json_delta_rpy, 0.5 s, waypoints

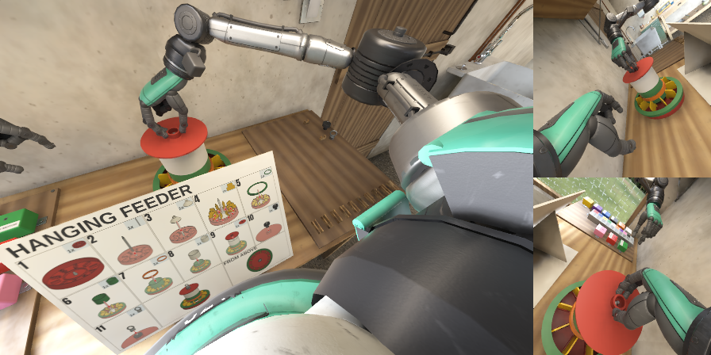R 511 -37 229, -1 4 -100, 23 97 3, 24, tips 15 27 124, 24 66 125, 6 66 125, -10 43 56, -22 42 51. L 554 233 238, 7 -32 -95, -17 93 -33, 39, tips 15 -10 125, 15 -84 126, 6 -44 75, -10 -40 66, -22 -39 60. Base. Head -31 50. Camera 89 -40 517, 50 -33 -80, -52 -85 3

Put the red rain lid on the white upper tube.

{"right": {"position": {"x": -0.2, "y": 0.6, "z": -5.1}, "rotation": {"roll": 0.0, "pitch": 0.0, "yaw": 0.5}, "grip": 0.10, "thumb": {"thumb_x": 1.0, "thumb_y": 9.0, "thumb_z": -2.0}, "index": {"index_x": -1.0, "index_y": -5.0, "index_z": -1.0}, "middle": {"middle_x": 0.0, "middle_y": -5.0, "middle_z": -1.0}, "ring": {"ring_x": -0.1, "ring_y": 0.2, "ring_z": -0.1}, "little": {"little_x": 0.4, "little_y": 0.0, "little_z": -0.1}}, "left": {"position": {"x": -0.1, "y": 0.0, "z": 0.0}, "thumb": {"thumb_x": 0.0, "thumb_y": 0.1, "thumb_z": 0.0}, "index": {"index_x": 0.0, "index_y": 0.1, "index_z": 0.0}, "middle": {"middle_x": 0.0, "middle_y": 0.1, "middle_z": -0.5}, "ring": {"ring_x": 0.2, "ring_y": -0.2, "ring_z": -0.4}, "little": {"little_x": 0.2, "little_y": 0.0, "little_z": 0.0}}, "base": {"forward": 0.1, "left": 0.1, "turn_left": 0.0}}
